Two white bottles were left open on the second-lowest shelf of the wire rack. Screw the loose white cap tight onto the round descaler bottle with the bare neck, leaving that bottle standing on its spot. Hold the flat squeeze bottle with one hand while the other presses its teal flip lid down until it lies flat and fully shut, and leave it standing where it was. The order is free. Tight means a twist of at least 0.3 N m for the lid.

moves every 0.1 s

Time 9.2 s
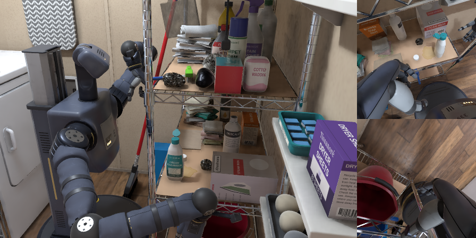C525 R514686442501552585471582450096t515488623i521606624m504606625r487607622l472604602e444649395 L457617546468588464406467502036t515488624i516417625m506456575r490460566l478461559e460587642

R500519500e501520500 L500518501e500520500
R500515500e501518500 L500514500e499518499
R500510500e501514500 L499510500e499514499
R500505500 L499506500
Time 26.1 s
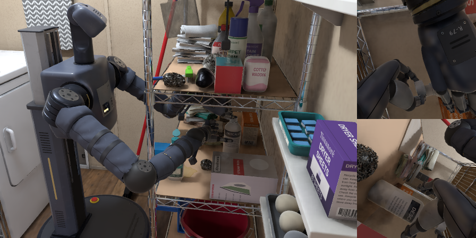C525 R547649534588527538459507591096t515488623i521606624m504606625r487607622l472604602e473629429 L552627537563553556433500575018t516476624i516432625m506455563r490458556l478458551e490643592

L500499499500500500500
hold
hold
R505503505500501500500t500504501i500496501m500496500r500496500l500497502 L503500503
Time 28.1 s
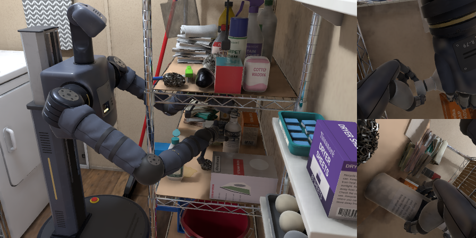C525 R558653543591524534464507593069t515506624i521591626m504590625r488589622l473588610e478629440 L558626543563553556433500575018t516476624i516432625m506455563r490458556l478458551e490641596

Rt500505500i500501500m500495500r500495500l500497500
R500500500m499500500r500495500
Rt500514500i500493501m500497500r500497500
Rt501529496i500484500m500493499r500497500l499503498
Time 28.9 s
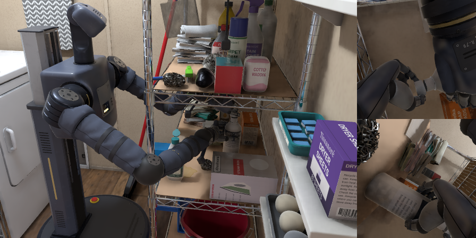C525 R558653543591524534464507593063t516510625i521589626m504588625r487587622l472587610e478629440 L558626543563553556433500575018t516476624i516432625m506455563r490458556l478458551e490641596

hold
Rl500499500
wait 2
R499500501
hold
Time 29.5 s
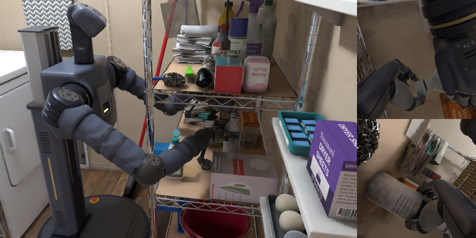C525 R558653543591524534464507593063t516510625i521589626m504588625r487587622l472586610e478629440 L558626543563553556433500575018t516476624i516432625m506455563r490458556l478458551e490641596

R499500501
hold
hold
L500501500
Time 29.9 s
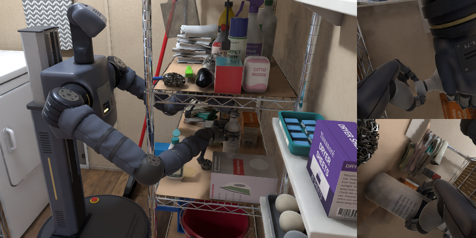C525 R557653543591524534464507593063t515510625i521589626m504588625r487587622l472586610e478630440 L558626543563553556433500575018t516476624i516432625m506455563r490458556l478458551e490641596

L501502499
L501504499
L500505500
L500506500
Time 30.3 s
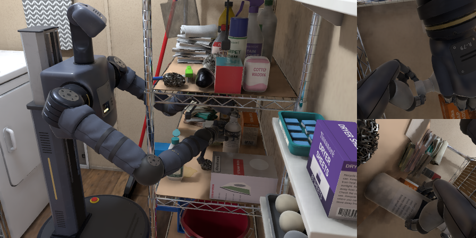C525 R557653543591524534464507593063t515510625i521589626m504588625r487587622l472586610e478630440 L559628543563553556433500575018t516476624i516432625m506455563r490458556l478458551e489642597

L500507500
L500507500
L500506500
L500504500
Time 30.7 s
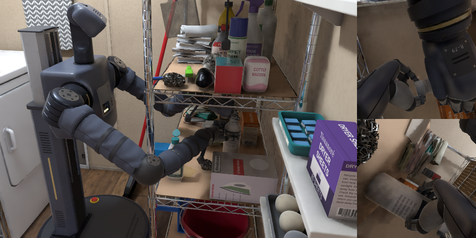C525 R557653543591524534464507593063t515510625i521589626m504588625r487587622l472586610e478630440 L559631543563553556433500575018t516476624i516433625m506455563r490458556l478458551e488643597

L500503500
L499501501500504500500
L499501501500509500500
L499501502500513500500
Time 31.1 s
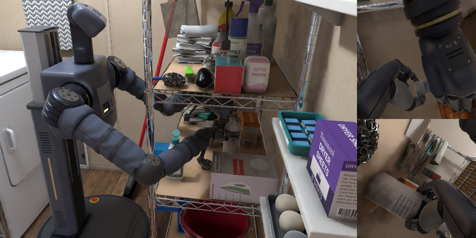C525 R557653543591524534464507593063t515510625i521589626m504588625r487587622l472586610e478630440 L559631543567553553438500578018t515476624i516432625m506455563r490458556l478458551e487643600

L499501503500517500500
L499501503500518500500
L499501503500519500500
Rt502540490m501487498l500499500 L499501503500519500500
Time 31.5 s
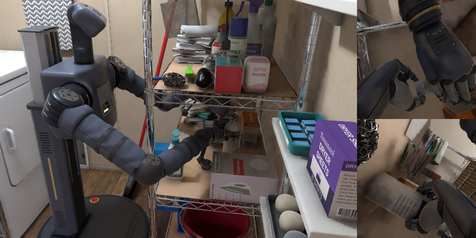C525 R557653543591524534464507593063t515510625i521589626m504588625r487587622l472586610e478630440 L558631543579553532463500593018t515476624i516432625m506455563r490458556l478458551e483642611

L499501503500519500500t504477493r500499499
L500501503500518501500
L500501503500518501500
L500501502499519500500
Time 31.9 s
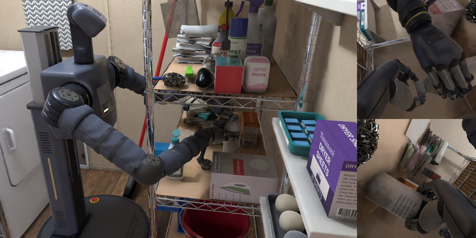C525 R557653543591524534464507593063t515510625i521589626m504588625r487587622l473585610e478630440 L558631543584553510489499599018t516476624i516432625m506455563r490457556l478458551e479637623

L500501503499519500500
L500501503500519501500
L501501502500519501500
L501501502500519500500
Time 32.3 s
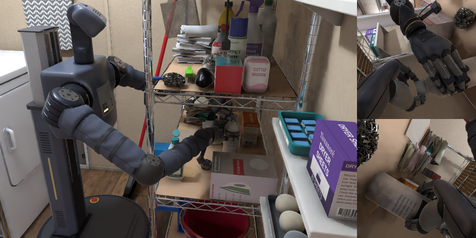C525 R557653543591524534464507593063t515510625i521589626m504588625r487587622l473585610e478630440 L558631544584553487516499599018t516476624i516432625m506455563r490457556l478458551e477630631

L501501503500518500500
L501501503500518500500
L502501503500519501500
L502501502499519501500
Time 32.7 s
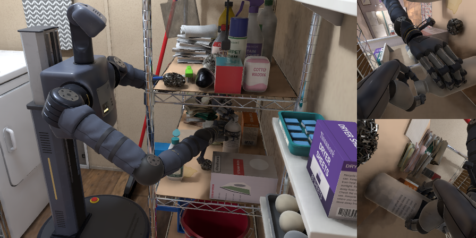C525 R557653543591524534464507593063t515510625i521589626m504588625r487587622l473585610e478630440 L558631544577553465542500591018t516476624i516432625m506455563r490457556l478458551e478626633

L502501502499519500500
L502501502500518500500
L502501501500518500500
L502501501500519500500
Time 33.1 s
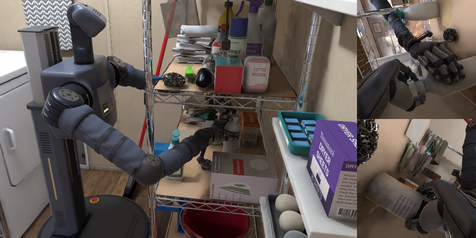C525 R557653543591524534464507593063t515510625i521589626m504588625r487587622l473585610e478630440 L558632544565553445565500576018t516476624i516432625m506455563r490457556l478458551e481627629

L502501502500518500500
L501501501501515500500
L501500500501511500500
L501500500500506501500
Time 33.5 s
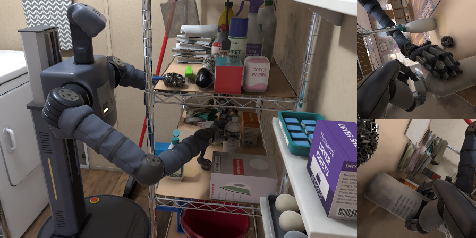C525 R557653543591524534464507593063t515510625i521589626m504588625r487587622l473585610e478630440 L558631545553553433578500562018t517476624i516432625m506455563r490457556l478458551e487626623

Lt502478494
hold
hold
L500501500t501489498i501511498
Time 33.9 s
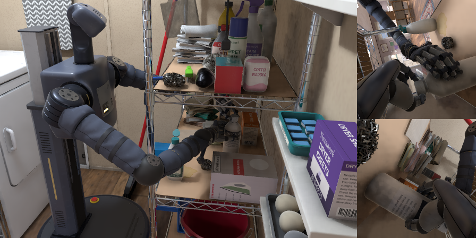C525 R557653543591524534464507593063t515510625i521589626m504588625r487587622l473585610e478630440 L558631545552553433579500562018t516476624i516432625m506455563r490457556l478458551e487626622

L501502500t501500500i500500501
L501502500500499500500t500501500i500498500
L501502499500498500500t501503500i501498500
L500501499500494500500t501504500i501497499
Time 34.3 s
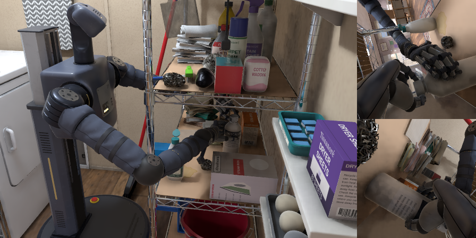C525 R557653543591524534464507593063t515510625i521589626m504588625r487587622l473585610e478630440 L559632544554553434577500563022t516478624i516429626m506455563r490457556l478458551e487626622

L499500499500489500500t500506500i500494500m500501503r500501502l500501501
L498499498501481500500m500501506r501503503l501502505
L497500497501475500500t499503500i499496500r500502506l500501503
L497500497500473500500m500500506r500501504l501501506
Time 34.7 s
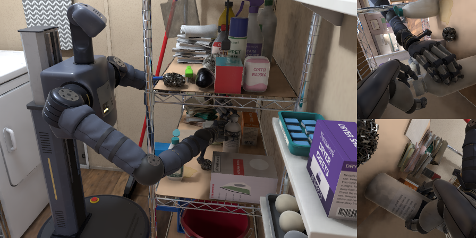C525 R557653543591524534464507593063t515510625i521589626m504588625r487587622l473585610e478630440 L559632544568554450559499581029t516483624i516424626m506456568r490460559l478460555e481628629

L497500497499473500500t499500500m500500505r500500503l500501504
L497499496499473499500m500501505r500500502
L497499495500473499500r500500502
L498500495500473500500r500500502l501500501
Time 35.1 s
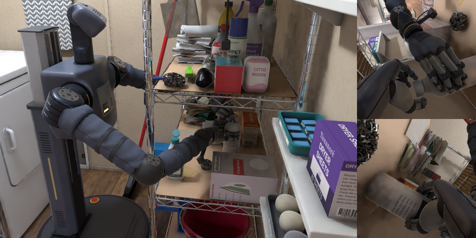C525 R557653543591524534464507593063t515510625i521589626m504588625r487587622l473585610e478630440 L558632544583553485519499598029t515484624i515423625m506457574r490460563l478461558e477627634

L499500495499473500500r500500502l501500501
L500500496499472500500r500500502
L501499497500472500500r500500502
L502499497500472500500
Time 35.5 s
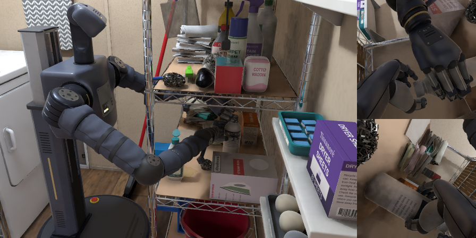C525 R557653543591524534464507593063t515510625i521589626m504588625r487587622l473585610e478630440 L558632543584553513484500599029t515483624i515423625m506457574r490460565l479461559e480634625

L502500497501472500500
L502500496501471500500
L502500496500472500500
L501500497500477500500
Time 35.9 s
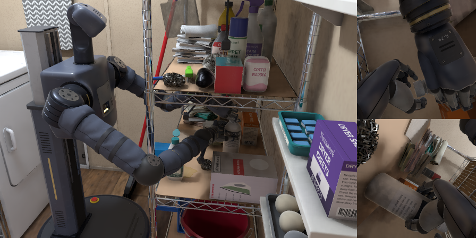C525 R557653543591524534464507593063t515510625i521589626m504588625r487587622l473585610e478630440 L559632543570553548443501582029t515483624i515423625m506457574r490460566l479461559e486641607

L501500499501482500500
L501500499501490500500
L500501499
hold
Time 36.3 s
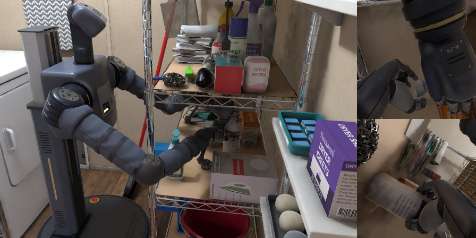C525 R557653543591524534464507593063t515510625i521589626m504588625r487587622l473585610e478630440 L559632543563553556433500575029t515483624i515423625m506457574r490460566l479461559e488641600

hold
L500500500500499500500t500496500i500504500
L499500500500498500500t500495500i500505500
Lt500495500i500505500
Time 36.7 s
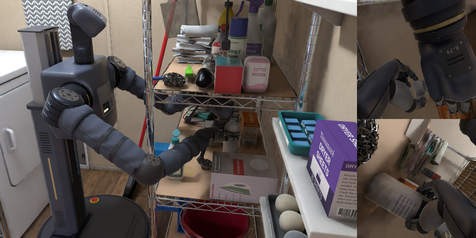C525 R557653543591524534464507593063t515510625i521589626m504588625r487587622l473585610e478630440 L558632543563553557432501574025t515481624i515426625m506457574r490460566l479461559e489641599

Lt500496500i500505500
L500500500500501500500t500496500i500505500
Lt500496500i500505500
L500500501t500495499i500506499
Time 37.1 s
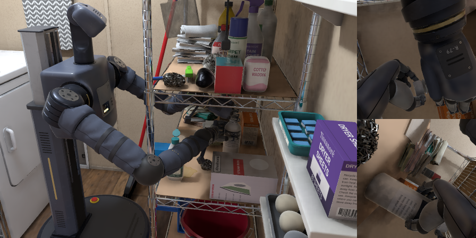C525 R557653543591524534464507593063t515510625i521589626m504588625r487587622l473585610e478630440 L558632543563553557433501574019t515477625i515430626m506457574r490460566l479461559e488642600

L500500501500501500500t502480495i503520494m500500498r500500498l500500498
L500500501500505500500t503467488i505533487m500500497r500500497
L499500501500509500500t504463485i506537483m500500497l501500497
L498500502500513501500t503462484i505537483m500500497r500500497
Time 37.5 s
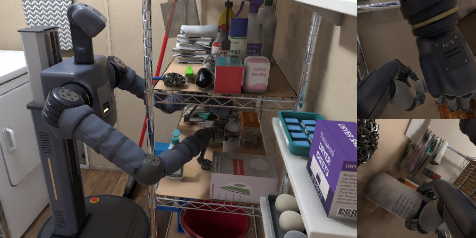C525 R557653543591524534464507593063t515510625i521589626m504588625r487587622l473585610e478630440 L558632543568553551440500580016t516475624i516431625m506457571r490460563l479461557e487641603

L498500502500517501500t503463485m500500497r500500497l501499498
L499500503500518500500m500500497l500500498
L499500503500518500500m500500497r500500497l500500498
L499500503500519500500
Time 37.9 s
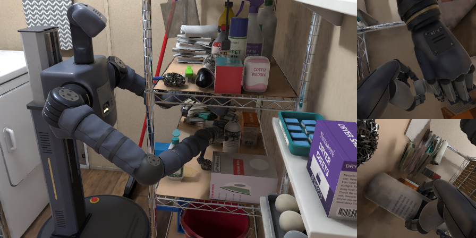C525 R557653543591524534464507593063t515510625i521589626m504588625r487587622l473585610e478630440 L558632543579553532463500593016t516475624i516431625m506457567r490460560l479460554e484639614

L499500502500519500500m500500497r500499497l500499498
L499500503500518500500
L500500503500518500500
L500500503500519500500m500499498r499499498l500499498
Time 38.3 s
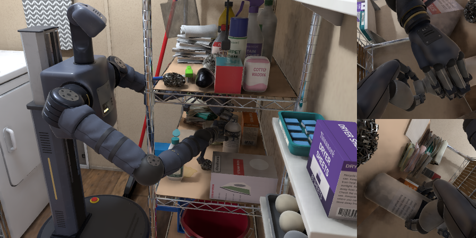C525 R557653543591524534464507593063t515510625i521589626m504588625r487587622l473585610e478630440 L558632544584553509489500599016t516475624i516431625m506457565r490459558l479459553e480634625

L500500503500519500500
L500500503500518500500
L500500502500518501500m500499499r500498499
L500500502500519501500
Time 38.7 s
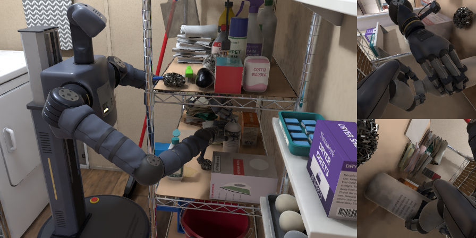C525 R557653543591524534464507593063t515510625i521588626m504588625r487587622l473585610e478630440 L558632544584553490513500599016t516475624i516431625m506455563r490458556l478459551e477627633

L500500503500519500500
L501500503500518500500
L501500502500518500500
L501500502500519500500
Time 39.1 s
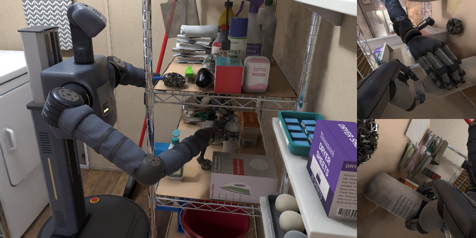C525 R557653543591524534464507593063t515510625i521589626m504588625r487587622l473585610e478630440 L558632544577553465541500591017t516475624i516431625m506455563r490457556l478459551e478624635

L501500502500519500500
L501500502500519500500
L502500502500519500500
L502500501500518500500
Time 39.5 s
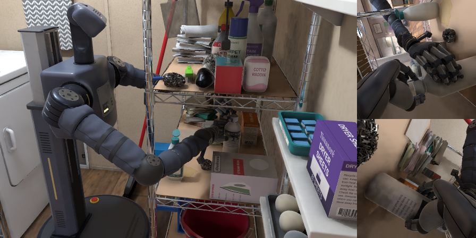C525 R557653543591524534464507593063t515510625i521589626m504588625r487587622l473585610e478630440 L558632545564553445565500576017t516474624i516431625m506455563r490457556l478459551e481625630

L502500501501517500500
L501499501501515500500
L501499501500512500500
hold
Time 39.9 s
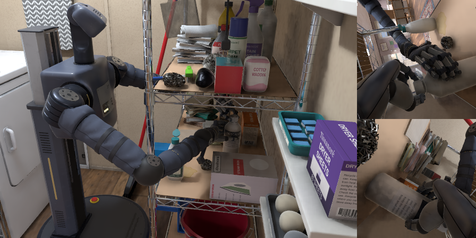C525 R557653543591524534464507593063t515510625i521589626m504588625r487587622l473585610e478630440 L559632545552553433579500562017t516475624i516431625m506455563r490457556l478459551e487625624

hold
hold
hold
Lt503472490i504529489
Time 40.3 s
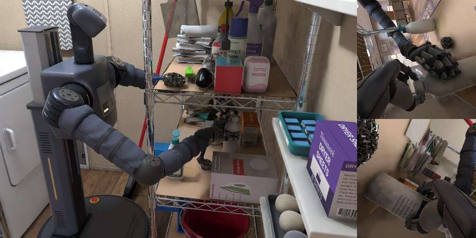C525 R557653543591524534464507593063t515510625i521589626m504588625r487587622l473585610e478630440 L559632545552553433579500562017t516475624i516431625m506455563r490457556l478459551e487624624

L499500500t501490498i501510498
Lt500501500i499499500
L500502500501498500500t498502500i495498500
L499501500501494500500t499502500i499497500e494499509
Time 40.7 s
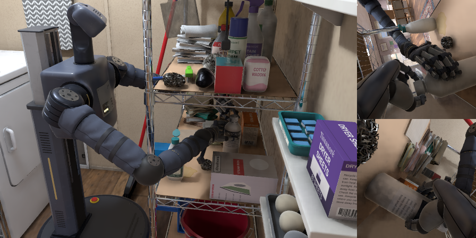C525 R557653543591524534464507593063t515510625i521589626m504588625r487587622l473585610e478630440 L559632545554553434577500563021t516478624i517429626m506455563r490457556l478459551e487624624

L498500499500488500500t499503500i499496500
L498500498500481500500t499508500i499492500m500501505r500502504l500500503
L498500497500476500500t499506500i498495500m500502507r500501504l500501503
L497500497500473500500t500503500i499498500m500501508r500502507l501502506
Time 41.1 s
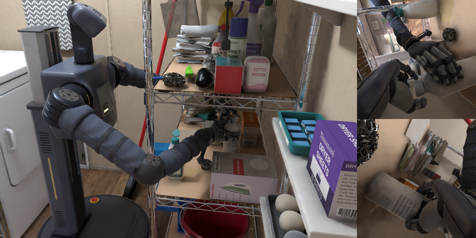C525 R557653543591524534464507593063t515510625i521589626m504588625r487587622l473585610e478630440 L558633544570554453555500583030t515484624i515423626m506457568r490458559l478459554e481625631

L497500497500473499500m500500506
L497500496500473499500t500499500m500500505r500500504l500500503
Ri500478498m499487498r501494499 L498500496500473500500r500500502l500500502
L498499495499473500500r500500502l500500502
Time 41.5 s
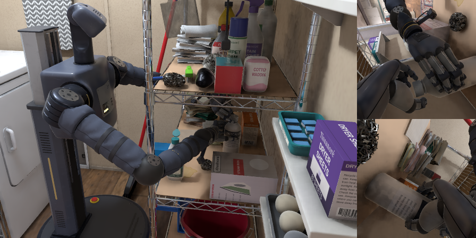C525 R557653543591524534464507593063t515510625i521589626m504588625r487587622l473585610e478630440 L558633544582554481524499597029t515483624i515423626m506457574r490459564l478460558e477622636

L499499495499473500500
L500500495500473500500r500500502
L501499497500472499500
L501499497500472499500
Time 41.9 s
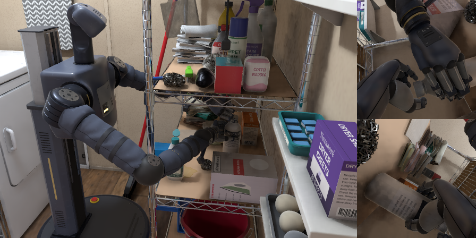C525 R557653543591524534464507593063t515510625i521588626m503588625r488587621l473585610e478630440 L558633543583553517480500598028t515483624i515423626m506457574r490459566l478461559e481630627

L502500497500472500500
L502500496500471501500
L502500497501472500500
L501500497501477500500
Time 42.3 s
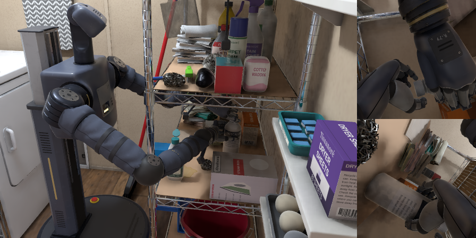C525 R557653543591524534464507593063t515510625i521588626m503588625r488587621l473585610e478630440 L558632543570553547444501583028t515483624i515423626m506457574r490459566l478461559e487637611

L501501498501483500500
L500500499501490500500
L500500500
hold
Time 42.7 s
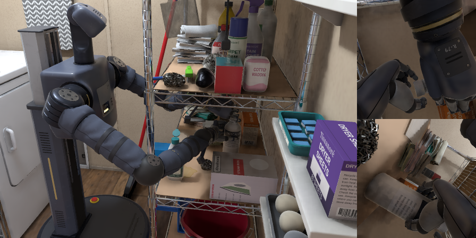C525 R557653543591524534464507593063t515510625i521588626m503588625r488587621l473585610e478630440 L558632543564553556434500575028t515483624i515423626m506457574r490459566l478461559e490638603

hold
hold
hold
L500500501500499500500t500495500i500506500
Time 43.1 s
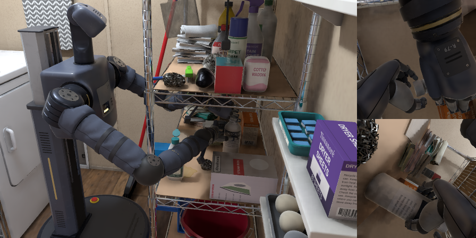C525 R557653543591524534464507593063t515510625i521588626m503588625r488587621l473585610e478630440 L558632543564553556434500575028t515483624i515423626m506457574r490459566l478461559e490638603

L501500501500498500500
Lt500495500i500506500
L500500500500500500500t500495500i500506500
Li500504500
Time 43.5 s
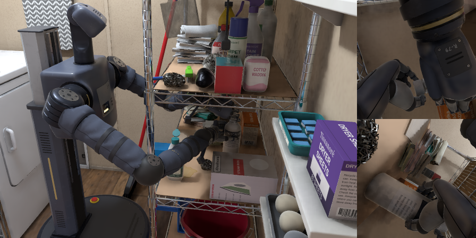C525 R557653543591524534464507593063t515510625i521589626m503588625r488587621l473585610e478630440 L558632543563553557433500574019t515477625i515430626m506457574r490459566l478461559e490638602

L500500501500501500500t500496500i500501500
Lt500494499i501510498
L500500500500502500500t501479494i503524492m500500498r500500497l500500498
L499500500500505500500t503466487i506537484m500500497
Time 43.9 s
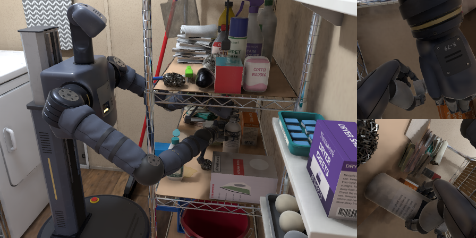C525 R557653543591524534464507593063t515510625i521589626m503588625r488587621l473585610e478630440 L559632543565553555435500576016t515475624i515432626m507457573r490459565l478460558e490638603

L498500501500509500500t504462484i507539482m500500497r500500497l501500497
L498500502500514500500t504462484i507539482m500500497r500500497
L499500503500518500500m500500497r500500497l501499498
L498500503500519500500m500500497r500500497l501499498
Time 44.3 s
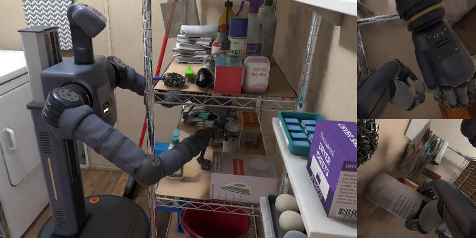C525 R557653543591524534464507593063t515510625i521589626m503588625r488587621l473585610e478630440 L558632544575552540453500588015t516474624i515431626m507457569r490459561l479460556e487637612

L498500503499520500500m500500497r500500497l500500498
L499499503499520501500m500500497l500500498
L499500503500520501500m500500497r500499497l500500498
Rt503540489m501487498r500493500 L500500503500520500500
